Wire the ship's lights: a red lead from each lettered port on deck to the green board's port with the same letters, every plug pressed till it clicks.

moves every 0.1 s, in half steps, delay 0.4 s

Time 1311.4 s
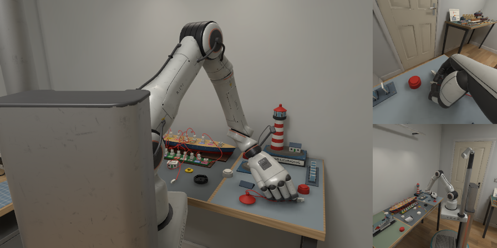C517 R590633459550587507515499401000t525553654i526578656m509562598r486557587l470556579e510496442

R492446503506500494500t500504498i500496498r499502498
R487426507510498493500t500502499i500497499m500502499r499502499
R475412520510496493500m500501502r500501501l501500501
R460404533509494491500t501503499r500500502l501500502
R448410548507492491500t501504499i501496498r500500501
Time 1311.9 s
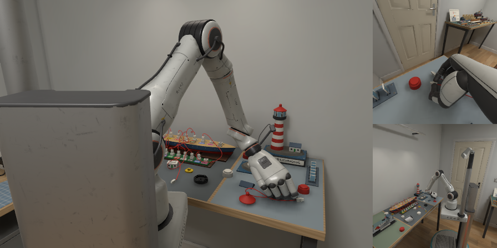C517 R590631459550586507515500401000t525553654i526578657m510562591r486558581l469558574e508494440

R437422561506492496500m500500499r500501499l500500499
R429438570504492498500t500505498i501495497r500501498
R425452574502492500500t500506498i501494497m500500498l500501498
R422462580502492502500r499501498
R420472582502492504500
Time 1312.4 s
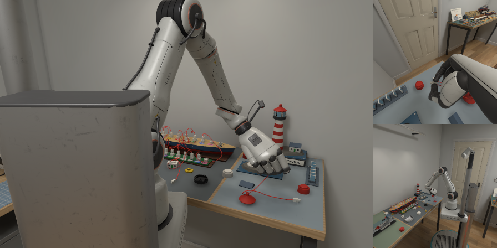C517 R582607467556581517520507402000t525553654i526579657m510563592r486560582l470559575e494481430

R416484585500494506500m500501499
R416496587498494506500
R417510589499494508500
R420520584497496508500
R422532582495498508500
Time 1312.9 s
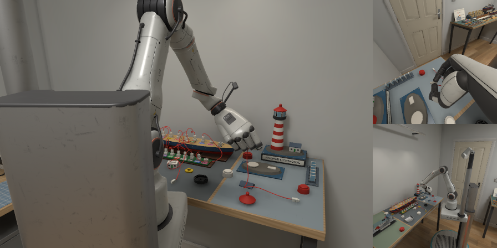C517 R561594488554581523527509404000t524553654i526578657m510563590r485561580l469560572e482477430

R422546582495498510500
R428560576495498510500
R433572569495496508500
R446580556494496506500
R463578539494496506500
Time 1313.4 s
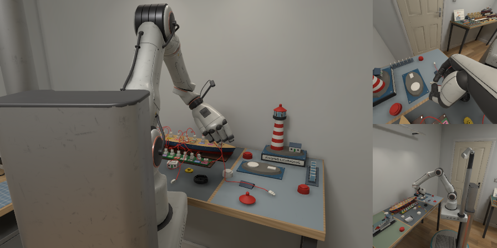C517 R539597512549585521529507405000t524553654i526579657m510564589r485561580l469560572e477485445

R478568524494496504500
R489556513
R496536504498498502500
R498516498
R500502498t501505498i501495498
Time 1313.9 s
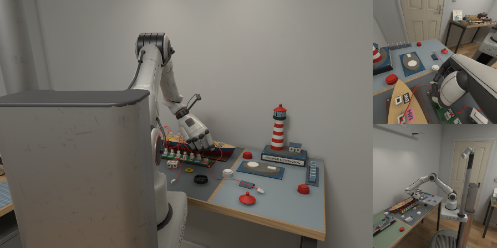C517 R523616528544589515530502405000t524553654i526578657m510564589r485561580l469560572e473503463

Rt501503499i501497499
Rt501502499i500497499m499499502r500499502l501499502
Rm499499504r500499503l501499503
Rm500499504r500499503l501499503
R502498498m500499503l501499502
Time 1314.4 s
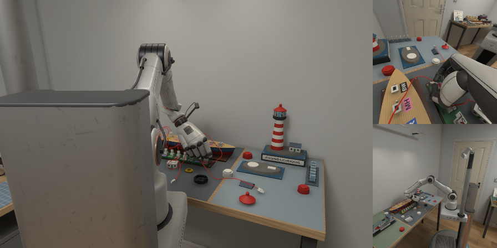C517 R521625530542589514531500405000t524553654i526579657m510564589r485561580l469560572e473509468

hold
hold
hold
hold
hold
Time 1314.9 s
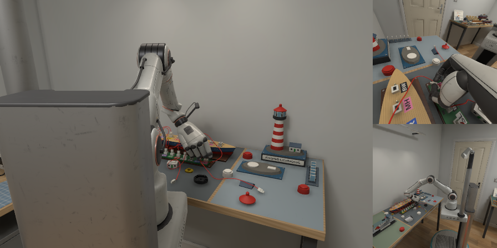C517 R522625530542590514531500405000t525553655i526579657m509563593r486560583l469558576e473509468

hold
hold
hold
hold
hold
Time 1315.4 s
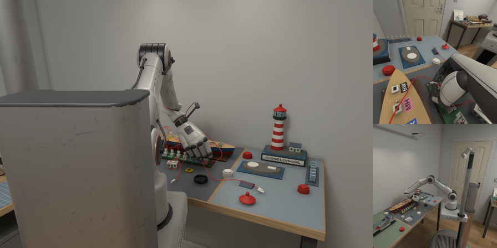C517 R522625530542590514531500405000t525553655i526579657m509562594r486560583l469558576e473509468

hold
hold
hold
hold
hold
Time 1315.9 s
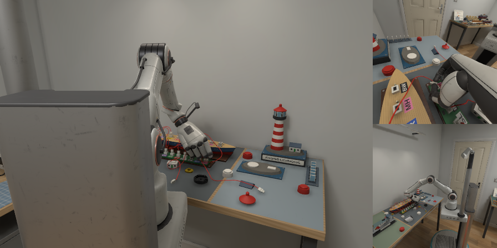C517 R522625530542590514531500405000t525553655i526579657m509562594r486560583l469558576e473509468

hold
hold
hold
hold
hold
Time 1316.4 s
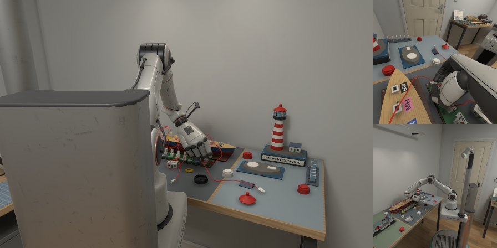C517 R522625530542590514531500405000t525553655i526579657m509562594r486560583l469558576e473509468

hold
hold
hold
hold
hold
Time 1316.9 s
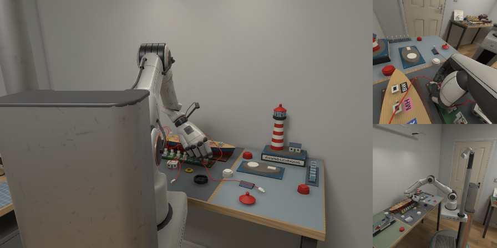C517 R522625530542590514531500405000t525553655i526579657m509562594r486560583l469558576e473509468

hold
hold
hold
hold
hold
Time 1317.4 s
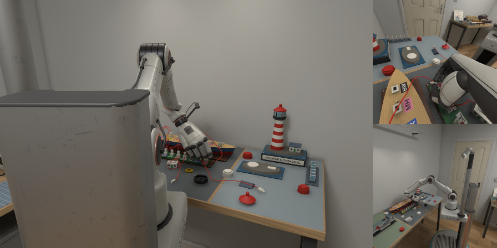C517 R522625530542590514531500405000t525553655i526579657m509562594r486560583l469558576e473509468

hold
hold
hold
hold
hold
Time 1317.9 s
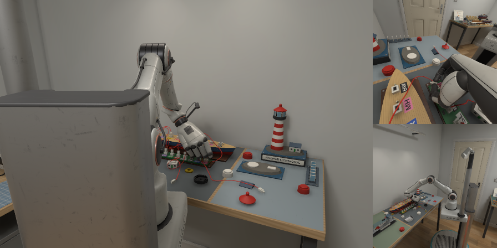C517 R522625530542590514531500405000t525553655i526579657m509562594r486560583l469558576e473509468

R500506498505500490500
R500510498509498481500
R498512498505498486500m500500501r500500501
R500508498t500503499
R502508498
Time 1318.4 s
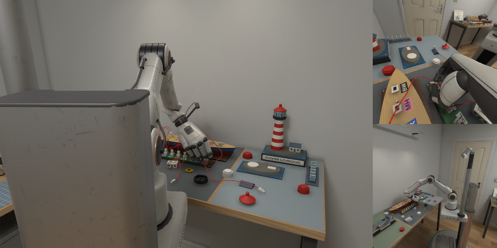C517 R522625530542590514531500405000t525553655i526579657m509562594r486560583l469558576e473509468

R502508498
R500508498
R500510498500500498500i501497498
R500510498503500490500t500504498i501496498m500501499r500500499l501500499
R498506498507500481500m500501497r500501497l500501498
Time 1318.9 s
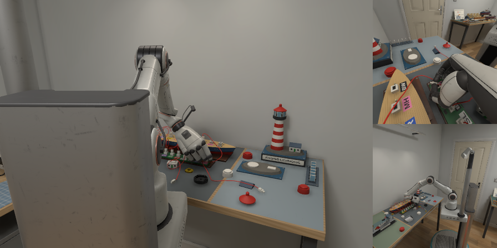C517 R522628530550585517532500405000t524553655i526579657m509562594r486559584l469558576e471511469

R498504496505500486500t500505498i500495498m500501497l500501497
Ri501494498m500501497r500501497
Rm500501498l500501498
Rr499501498
Rt501508497i501492496r499500500l501500500
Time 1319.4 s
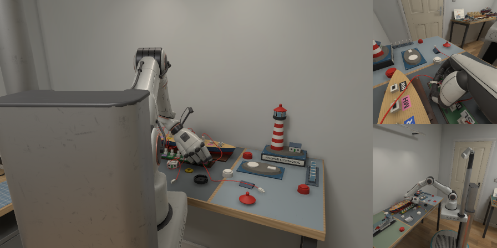C517 R522629531557580519532500405000t525553654i526578656m509563593r486560583l469558575e469512470

Rt502516492i503485491m500499502r500500502l501499502
Rt504524487i505478485r500500501
Rt503525486i503477484m500499500l501500500
Ri502477485m500501498r500501498
Rl500501499
R500500498
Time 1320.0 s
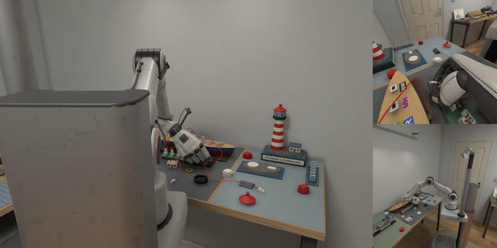C517 R522629531559579520532500405000t525553654i528578656m509564590r485560581l469559573e469513470

R500498498m500500499l500500499
R500494498
R500484498
R502472498t504521489i504480488m500500499r500501499l501501499
R500464498502504502500t503517492i503484491m500501497r499501497l500501498
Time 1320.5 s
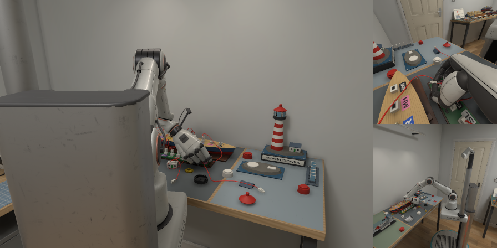C517 R522629531559579520532500405000t524554654i526577656m509564590r486561580l469559573e469513470

R498460498503508508500t503513494i503488493r499501497l500501498
R498458500499518518500i501487493m500500499r500500499l501500500
R500460498494528529500t502511495i498489494m500500501l501500501
R500466500493532541500t503514493i500487492m500500502r500500501
R500474502496534550500t503516492i501484491m500500502l501499501
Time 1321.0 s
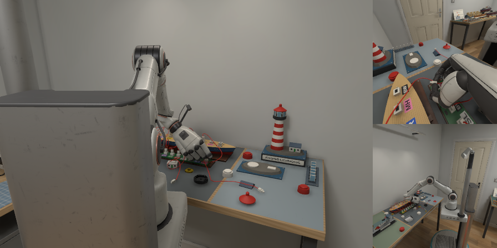C517 R522624530558579520531501405000t524554654i528578656m509564588r486562579l468560571e469510468

R502480502498534556500t504519490i503482489
R504488500500532558500t504521488i500480487
R504494498503530560500t505524486i500478485
R504498496507528562500t506525486i505477485
R506502496509526562500
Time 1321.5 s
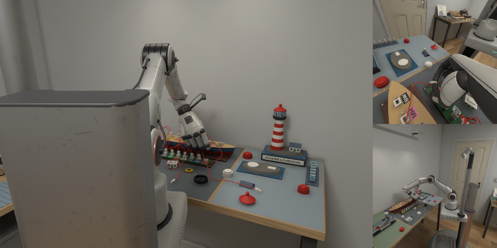C517 R520615530535594505505504400000t524554654i531577656m509565588r486562578l468560571e478510468

R506506496509524560500
R504512496511524559500
R504518494513524559500
R504522494512522553500
R502526494509518543500
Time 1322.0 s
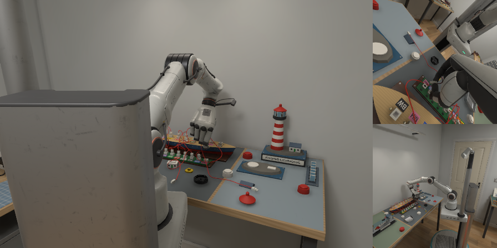C517 R517613530481598506475501403000t523554654i526577656m509565589r486562579l469559571e497518468

R498530496506512528500
R498530498503506514500
R498518498500502506500
Rt505523487i505478486
Rt504519490i504482489m500500499r500500499l500501500
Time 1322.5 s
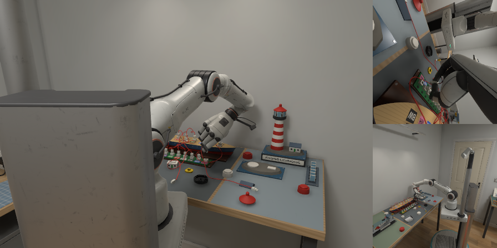C517 R516617531439576523457493410000t523554654i526577656m509565589r486562579l469559571e513532465

Rt503515493i503485492m500501497r499501498l500501499
Rt503511495i502489494m500500498
Rm500499500r499500500l501500500
R498498498m500499502r500499501
hold
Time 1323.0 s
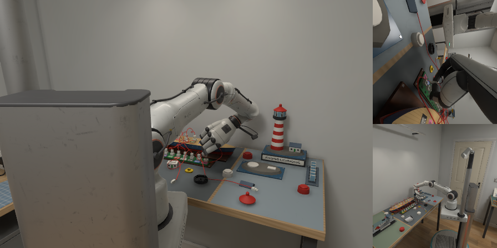C517 R515621531435571526455491411000t523554654i526577656m509565588r486562579l469560571e515537465

hold
R500502498504502506500
R502504498507504512500m500500501l501499501
R504506496507504515500t503513494i503487493
R504506496509504515500t503512495i502489494
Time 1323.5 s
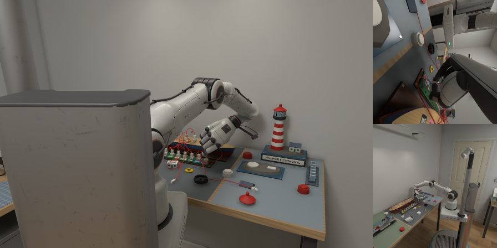C517 R515621531435572526455491411000t523554654i526578656m509564588r485561578l468560571e515537465

R502506498507502512500
R500504498505502508500
R498504498
R498504498502500502500
R500504498
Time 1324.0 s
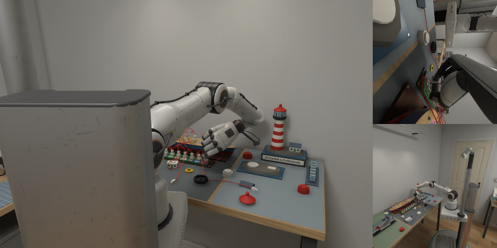C517 R516622531428562532453492412000t523554654i526578656m509564589r485561579l469559572e518540464

R504502498
R500500498
R496502498t503514493i503486492
Rt503517492i503484491
R500502498t504519490i504481489
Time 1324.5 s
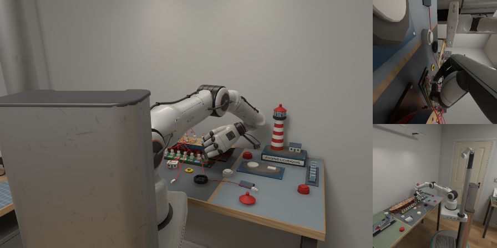C517 R516623531427559534453492412000t523554654i526578656m509564589r485561579l469559572e519543464

Rt505521489i502479487
Rt505523487i501477485
Rt506525486i505475484
hold
hold
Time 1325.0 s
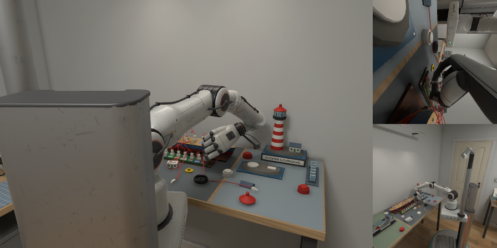C517 R516624531427559534453492412000t523555654i528578657m509564589r485561579l469559572e519543464

R498502498
hold
R500504498
R500506498
hold
hold
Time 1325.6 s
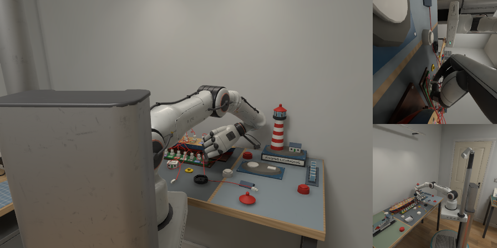C517 R516624531427559534453492412000t522555654i526578656m509564589r485561579l469559572e519543464

R498506498
R500508498
R500510498
R500512498
R500514498
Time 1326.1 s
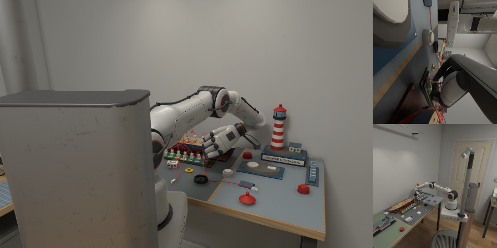C517 R516624531427559534453492412000t522555654i526578656m509564589r485561579l469559572e519544464

R502514496
R502514496
hold
hold
R500514498
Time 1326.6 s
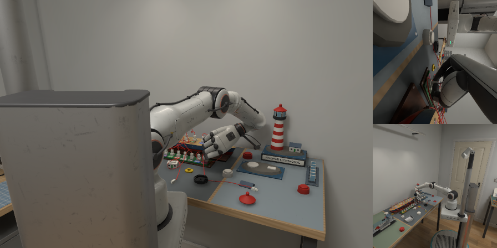C517 R516624531427559534452492412000t521555653i526578656m509564589r485561579l469559572e520544464

R500516498
R500516498
R502512496
hold
R502514496
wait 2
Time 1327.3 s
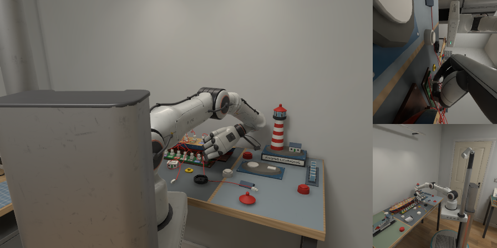C517 R516625531427560534452492412000t521556653i526578657m509564589r485561579l469559572e520545464

R502516498
R502518498
R502520498
R502522498
hold
R502522496
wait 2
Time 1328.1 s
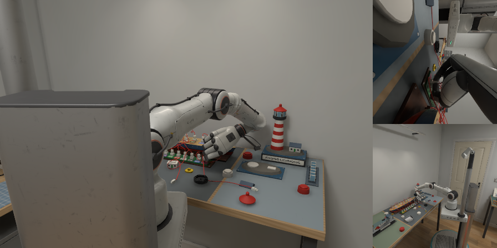C517 R516625531427559534452492413000t521556653i526579657m509564589r485561579l469559572e520546464

hold
R502520498
R502516498
R500508498
R498504498
R498498498
R498496500
R498494500
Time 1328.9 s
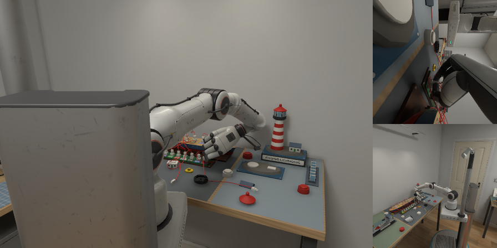C517 R516625531427560534452491413000t521556653i526579657m509564589r485561579l469559572e520546464

hold
hold
Rt506524486l500500501
Rt505517491i504482489m500500503r500499502l501499502
R498496498t503503497i501496496m500499506r500497509l501498505
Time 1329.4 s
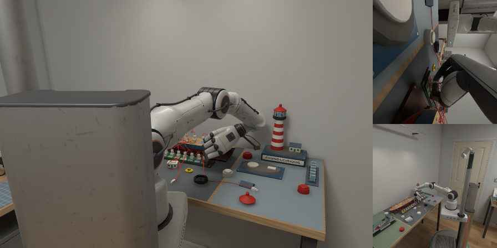C517 R516625531427560533453491412000t522556654i526578657m509564589r485561579l469559572e519545464

Rt502494500i499506499m500496511r500499509l502497510
Rt501493501i499507500m500498512r500498511l501498506
Rt501493501i499507501
Rt500496501i499503501m499502505l500500503
Rt500499500m499501503
Rt500501500i500499500
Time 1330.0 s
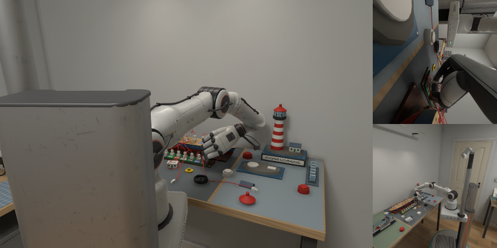C517 R516625531427559534453492412000t524552654i526582656m509561598r486559588l470556580e519544464

Rm500500501l501500502
hold
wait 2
R500494498
R504490496
R508486493
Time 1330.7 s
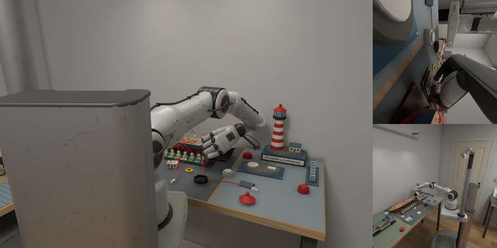C517 R516625531427559534453492412005t524548654i525587657m509562605r486557594l470556585e519544464

R510482493
R513474491
R515466489
R515462487
R507474489
R500492494500500500500
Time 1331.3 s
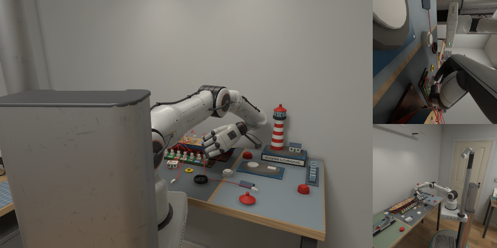C517 R518622530427559534453492412005t524548654i525587657m509562605r486557594l470556585e520543463

hold
hold
hold
R494508500499498490500t500499500
R490518505497494482500
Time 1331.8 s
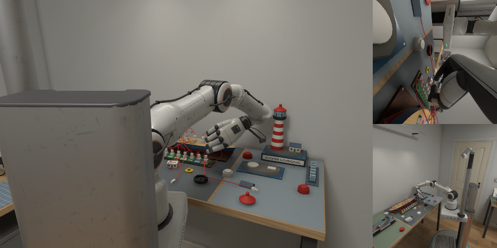C517 R521615529427559534452492412005t524548654i525587657m509562605r486557594l470556585e521539461

R487518509497494482500
R487518507497496486500
R485510507499498492500
R483504507
R486498503500500498500
